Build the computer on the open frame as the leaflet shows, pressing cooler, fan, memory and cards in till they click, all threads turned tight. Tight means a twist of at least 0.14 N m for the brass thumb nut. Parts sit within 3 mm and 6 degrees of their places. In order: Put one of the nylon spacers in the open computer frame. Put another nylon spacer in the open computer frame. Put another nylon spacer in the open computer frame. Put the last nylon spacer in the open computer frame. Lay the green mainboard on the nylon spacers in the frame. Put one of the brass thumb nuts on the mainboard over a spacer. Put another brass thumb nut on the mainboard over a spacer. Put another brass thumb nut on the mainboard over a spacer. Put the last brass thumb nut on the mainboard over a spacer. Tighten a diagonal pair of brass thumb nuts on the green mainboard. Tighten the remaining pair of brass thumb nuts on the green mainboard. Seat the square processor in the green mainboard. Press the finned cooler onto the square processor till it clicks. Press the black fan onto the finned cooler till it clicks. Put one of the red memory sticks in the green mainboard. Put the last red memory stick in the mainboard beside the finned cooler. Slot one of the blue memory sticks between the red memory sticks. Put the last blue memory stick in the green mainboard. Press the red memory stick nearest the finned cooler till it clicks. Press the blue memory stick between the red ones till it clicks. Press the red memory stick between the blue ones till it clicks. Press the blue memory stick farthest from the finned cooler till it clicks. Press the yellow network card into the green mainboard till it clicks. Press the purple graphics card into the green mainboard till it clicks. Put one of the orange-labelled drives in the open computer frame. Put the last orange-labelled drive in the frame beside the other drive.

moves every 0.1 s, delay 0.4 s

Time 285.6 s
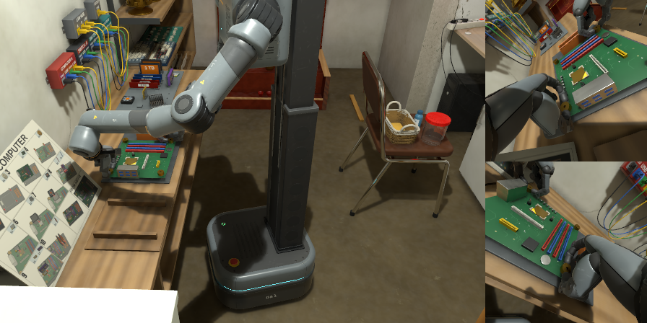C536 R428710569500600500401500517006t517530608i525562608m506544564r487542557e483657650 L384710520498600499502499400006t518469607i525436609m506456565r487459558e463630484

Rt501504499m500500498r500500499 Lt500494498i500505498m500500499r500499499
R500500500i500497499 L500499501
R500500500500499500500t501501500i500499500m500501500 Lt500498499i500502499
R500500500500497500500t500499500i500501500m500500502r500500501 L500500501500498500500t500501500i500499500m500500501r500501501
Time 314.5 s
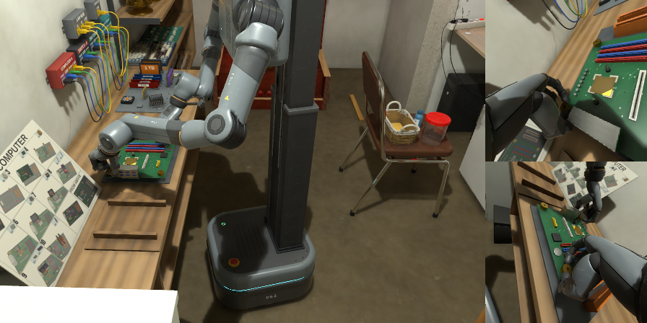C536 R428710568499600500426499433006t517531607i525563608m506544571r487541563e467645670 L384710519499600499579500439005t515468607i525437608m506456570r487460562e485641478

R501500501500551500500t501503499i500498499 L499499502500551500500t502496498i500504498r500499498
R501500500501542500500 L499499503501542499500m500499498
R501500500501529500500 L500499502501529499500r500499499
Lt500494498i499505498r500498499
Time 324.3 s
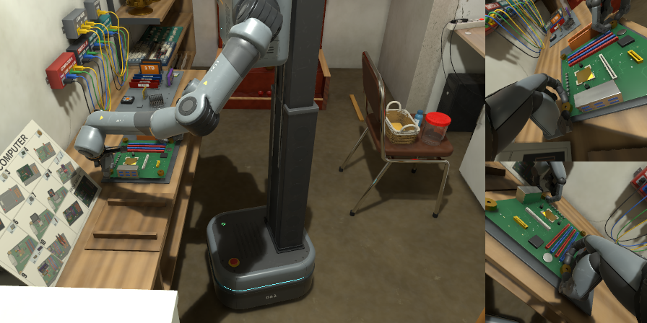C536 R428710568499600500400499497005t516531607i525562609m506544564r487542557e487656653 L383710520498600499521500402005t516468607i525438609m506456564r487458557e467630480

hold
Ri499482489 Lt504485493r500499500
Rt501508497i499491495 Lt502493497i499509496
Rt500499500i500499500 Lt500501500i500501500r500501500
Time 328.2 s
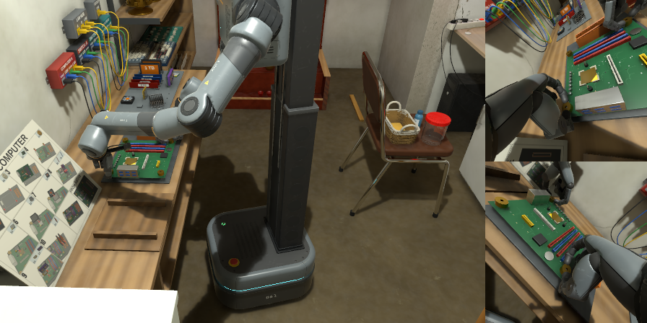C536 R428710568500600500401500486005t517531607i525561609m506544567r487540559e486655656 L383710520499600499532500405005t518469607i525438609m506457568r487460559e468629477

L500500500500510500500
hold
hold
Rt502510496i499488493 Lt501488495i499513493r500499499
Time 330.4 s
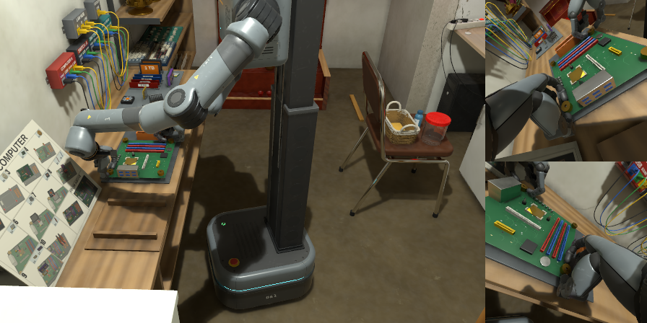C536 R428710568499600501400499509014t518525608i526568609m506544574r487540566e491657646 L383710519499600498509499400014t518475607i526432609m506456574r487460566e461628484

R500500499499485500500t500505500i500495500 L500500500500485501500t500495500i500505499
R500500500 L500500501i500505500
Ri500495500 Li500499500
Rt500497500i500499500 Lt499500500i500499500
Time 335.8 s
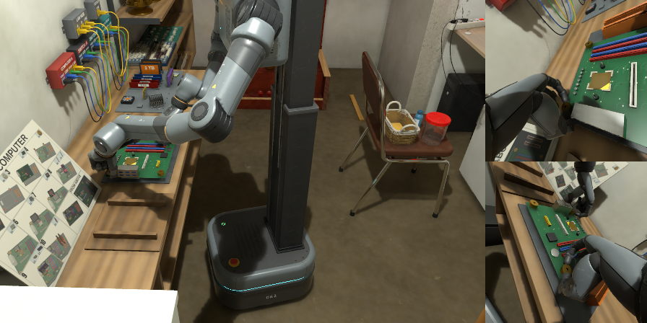C536 R428710568499600500417499444006t517529607i525561608m506544572r487540563e475649667 L383710519499600499570500429006t517469607i525437609m506456573r487460565e477630471

R502500501500531500500t502510496i499490495m500500497 L500501500500532500500t501490496i499513493m500500497r500500497
R502500500500534500500t503512495i499488493m500500497r500501498 L500500500500534500500t502488495i499515492m500500497
R502500500501534501500t503514494i499486492m500501498r500501499 L500500501500534500500t502486494i499516491m500500497r500499498
R502500500501533500500t504516493i499484490m500501498r500501499e517509463 L500500500500533499500t502485493i499517490
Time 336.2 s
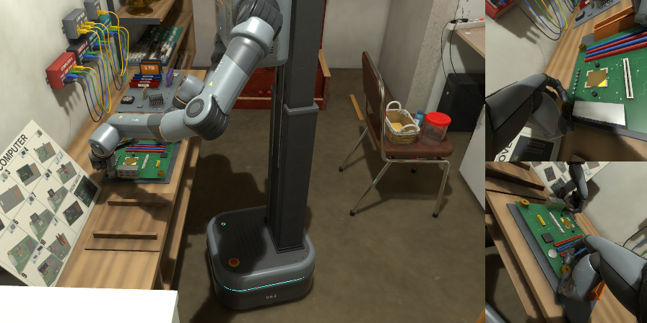C536 R428710568499600500409499459006t516530607i525560609m506544568r487540560e479651663 L383710519499600499557500418007t518470607i525438609m506456569r487460561e473628472

R502500500500530500500t505517492i499483489r500501499e506507469 L500500500500531499500m500499498r500499499
R502500500500524500500t505518491i499482488e496504478 L500500500500526500500t502483492i498519489r500499499
R502500500500514500500 L500500500500515500500t502483493r500499499
hold
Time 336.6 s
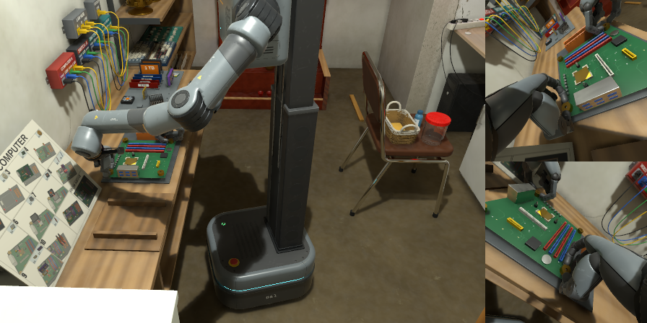C536 R428710568499600500400499506005t516530607i525561609m506544565r487542557e491657649 L383710520498600499513500401007t518470607i525438609m506456565r487459558e463626480

hold
Rt505516492i499483489 Lt502485493i499517490
Rt502507497i499492496 Lt500493497i499508496
Rt500499500i500500501 Lt500501500i500501500
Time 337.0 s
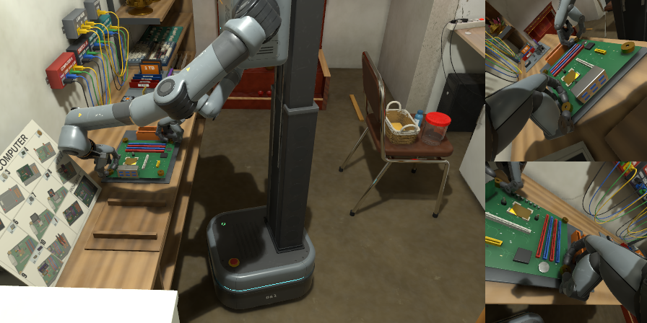C536 R428710568499600500408499540005t515531607i525561609m506545563r486543556e491658639 L383710520499600500477500403007t518470607i525438609m506455563r487458557e453624490

Ri500501500 Li500499500
Rt500498500i500502500 Lt500502500i500498500
Rt500497500i500502499 Lt500503501i500498500
Rt500496500i500503499 Lt500504501i500497500
Rt501496500i501505499m500499505r500498504 L500500500t500503500i500497500
Rm500500506r500499505
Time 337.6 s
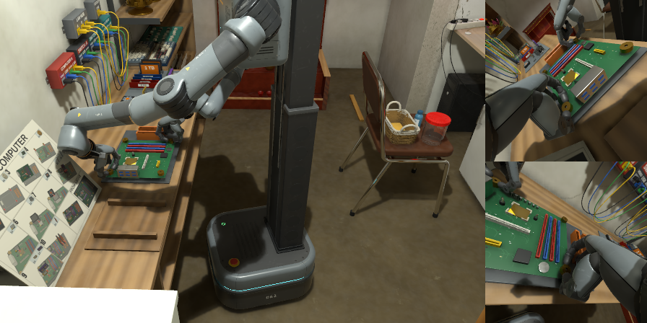C536 R429710568499600500409499541007t515530608i525563610m506545563r486543556e491658639 L383710520499600500477500403009t518471607i525436610m506455563r486458557e453624490

Rt501499500i500502500m500501507r500500506 Lm500501505r500501504
Rt501500500m500500506r500499506 Lm500502507r500502506
R499500500500495500500t501500500m500499505 L501500500500495500500m500502507r500502508
R500500500500488500500r500499503 L501500500500488500500i500500499m500500506
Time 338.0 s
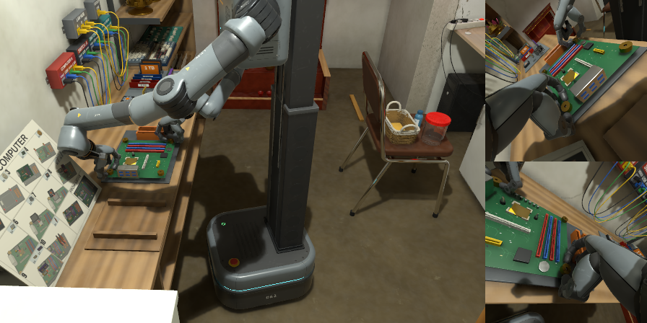C536 R429710568499600500409499540013t516526607i526567609m506544566r487541559e491658639 L383710520499600500477500403014t518474607i526433610m506455563r486458557e453624490

R500500500500476500500m500500502e487496529 L501500498499476500500m500499505r500500504
R499500500500463500500r500500501 L500500498499463501500
R498500500500456500500 L501500498500455501500
R499500500500454500500e466480546 L502500499500454500500
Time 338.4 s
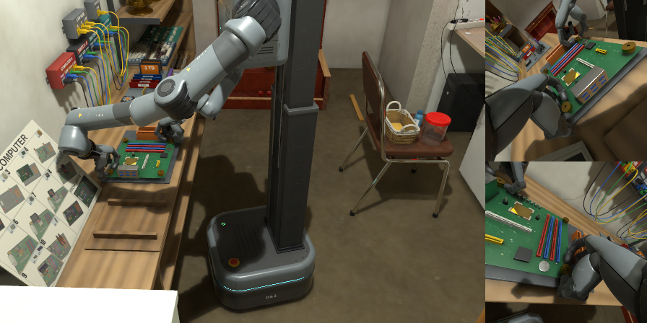C536 R429710568499600500407499536014t517525607i526568609m506544573r487540565e491658640 L383710520499600500482500402013t518475607i526432610m506457571r487460564e454624489

R499500500500459499500 L502500500501459500500e534509482
R500499497499467499500t500501500i500499500 L500499500501467501500t500499500i500501500
R501498495499479499500t500505500i499495500 L500500499501480502500t500495500i500505500
L501500498500492502500
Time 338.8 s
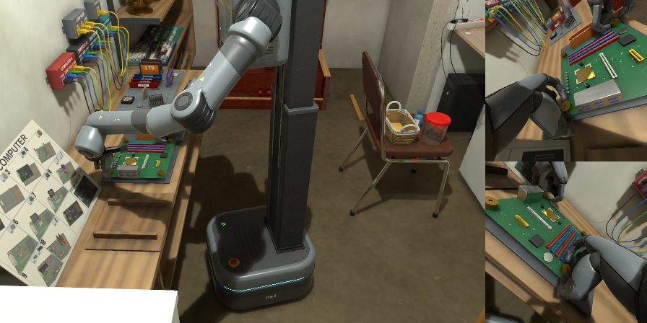C536 R428710569499600501402499482014t517525607i526568609m506544575r487540566e483655655 L383710519499600498536498407014t518475607i526432609m506456575r487460566e466627477

R500500498500498500500i500501500 L501500499500498500500i500505500
Rt500501500 L500500500i500499500
Rt501502498i500495498m500500499r500500499
Rt502509496i499487495m500500497r500500497 Lt500499499i500505498
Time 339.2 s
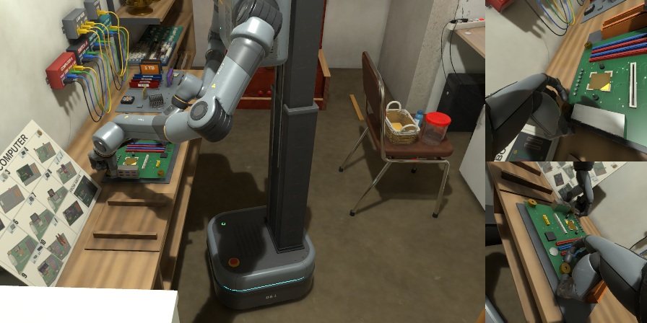C536 R428710568499600500417500444010t517528607i526564609m506544575r487540566e471647668 L383710519499600499570500428010t518472607i526435609m506456575r487460566e477630472

Rt502516493i498482491 Lt501492496i499512494m500500497r500500497
Rt502516493m500500497r500500497 L500500500t501490495i499514493
R500500501500503500500t503515494i499485493m500500497r500500497 L500500500500503500500t501489495i499514493m500500497r500500497
R500500501500507500500t504513494i499487493m500500497r500500497 L500500500500507501500t502487494i499515492m500500497r500500497
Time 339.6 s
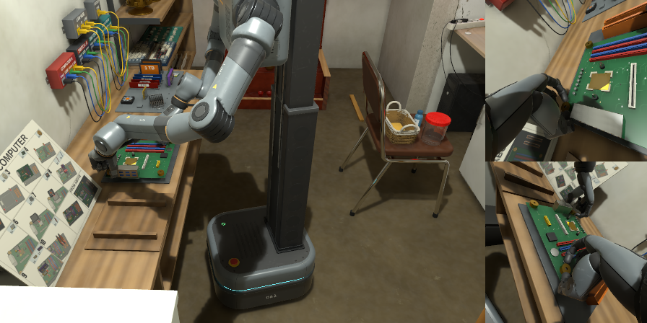C536 R428710568499600500417499444007t518530607i525563608m506544574r487540566e471647668 L384710519499600499570499429008t518470607i526435609m506456575r487460566e478630472

R500501502500514500500t505515493i499485492m500500497r500500497 L500500499500514500500t502485494i499516491m500500497r500500497
R501501502500522500500t505517492i499484490m500500497r500500497 L499501499500522500500t502485493m500500497r500500497
R501501501501527500500i499483490m500500497e523514477 L499501500500527500500t502485493i499517490m500500497r500500497
R501501501501530500500m500500497r500501498 L499501500500530500500m500500497
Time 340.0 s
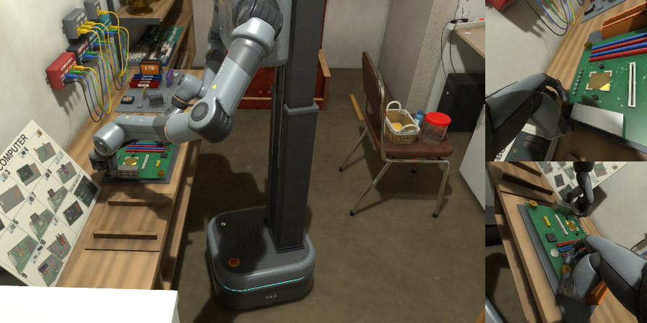C536 R428710568499600500416499446006t515530607i525561609m506544570r487540562e471648668 L384710519499600499568500427006t517470606i525437609m506456571r487460563e477630472

R501501501500531500500m500500497 L499500501500531500500m500500497r500499498
R502501501500531500500r500501499e520511469 L499500501500532500500
R502500501500528500500 L500501501500530499500m500500497r500499498
R502500501500526500500i499483489m500501499r500501499 L500501501500527499500
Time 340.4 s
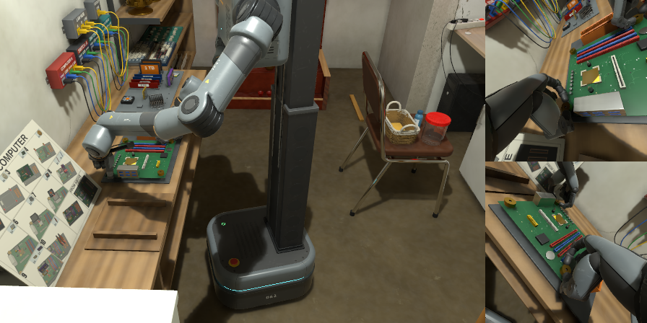C536 R428710568499600500403499476005t515531607i525561609m506544566r487540559e479652661 L383710519498600499541500409006t518469607i525437609m506456567r487460559e471627473

R502500501501518500500 L501500500500518500500
R502500501501508500500 Lm500499500r500499499
hold
Rt508517491r500501500
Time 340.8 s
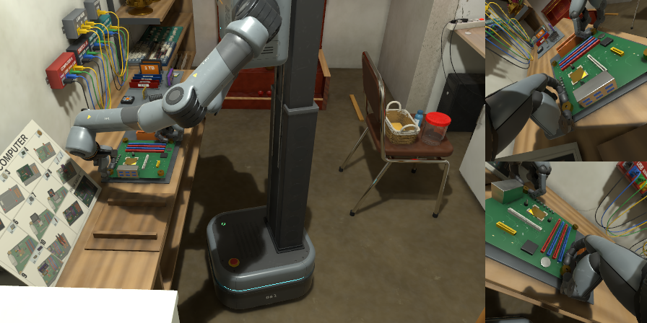C536 R428710568499600500402499519005t514531607i525561609m506544564r487542557e488657648 L383710520499600500498500400006t519469607i525438609m506456564r487458557e460626482

hold
hold
Rt505511495i499488493 Lt499490496i499511494
Rt501503499i500497499 L502500499t500498499i500503499
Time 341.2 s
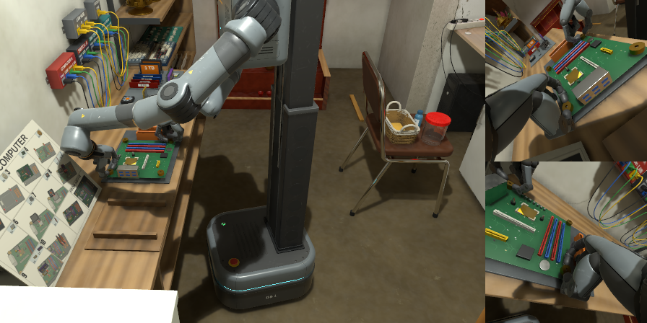C536 R428710568499600500405499530005t514531607i525561609m506545563r486542557e490658643 L383710520499600500487500401006t519469606i525438609m506455563r486457556e456625487

Rt500499500i500501500 Lt500501500i500499500
Rt500498500i500502500 Lt500502500i500498500
Rt500497500i500502500 Lt500503500i500498500
Rt500497500i500502500 Lt500503500i500498500
Rt501495500i501505499m500499503r500499502 Lt500503500i500497500
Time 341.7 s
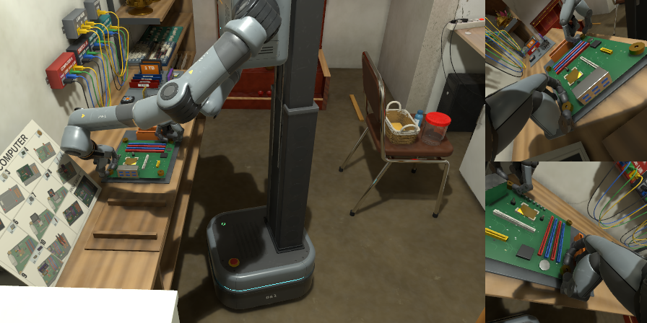C536 R428710568499600501405499530005t514531607i525561609m506545563r486543557e490658643 L383710520499600500487500401006t519469606i525438609m506455564r486457556e456625487

Rt502496500m500500506r500498506
R500500500i500503500m500500506r500497507 L500500501m500501504r500501503
Rt502499500m500500506r500498506 Lt499501501m500500506r500502506
R499500500500499500500m500499505r500499504 L500500501500499500500m500500506r500502508
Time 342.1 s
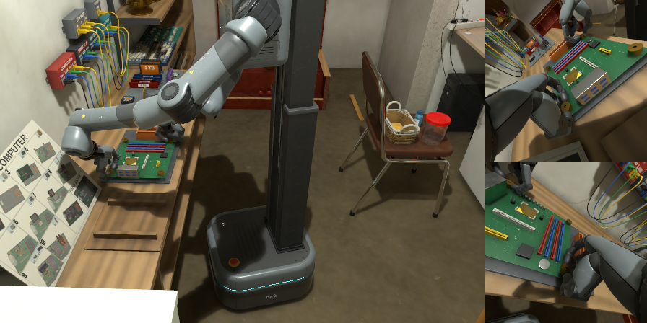C536 R429710568499600501405499530010t514528607i526565609m506545563r486543557e490658643 L383710520499600500487500401011t519472606i526435609m506455564r486457556e457625486

R499500501500493500500i500499500m500499504r500500503 L500499500500493500500m500500506r500501506
R499500501500485500500m500500503 L500499499500484500500m500501505r500500504
R499500500500473500500e483493532 L501500498500472500500t499501500m500501504r500500503
R499500499500462500500m500500501 L501500498499463500500
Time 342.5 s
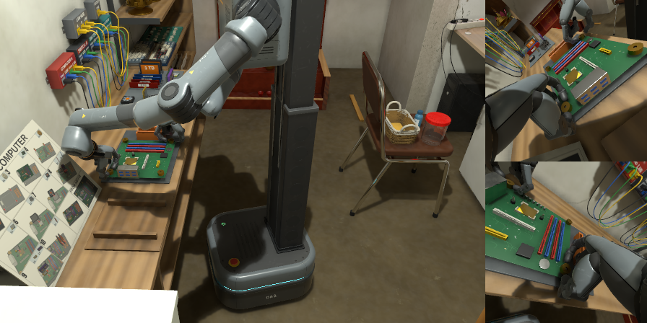C536 R429710568499600501405499530015t516525607i526568609m506544571r487540564e490658643 L383710520499600500488500401013t519474607i526433609m506455568r487459560e457625487

R499500500500458500500 L501500498499459500500
R499500500499460499500e469481538 L501500499500460501500
R499500500499467499500 L502500500501467501500
R500500500500476500500t501503500i500496500 L501499500501476501500t500496500i500504500
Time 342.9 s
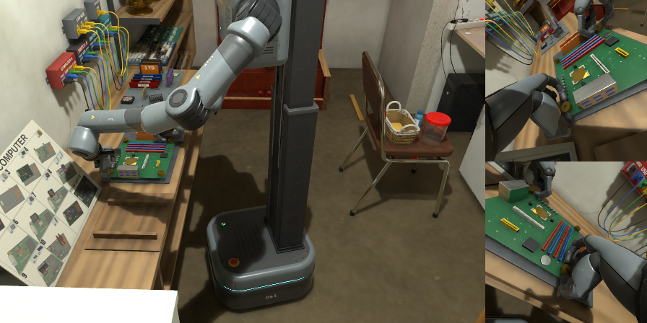C536 R428710568499600501400499501014t517525607i526568609m506544575r487540567e487656650 L383710519499600499518499402014t518475607i526433609m506456574r487460566e462626480

R500501500500488500500t501504500i500495500 L500500500500488501500t500495500i500505500
R499500500500498499500i499495500 L501500501500498500500i500505500
R499500501500505499500t500503500i500495500 L501500501500505500500i500500499
R500500501500512500500i500499500 L500501500500511500500i500499499
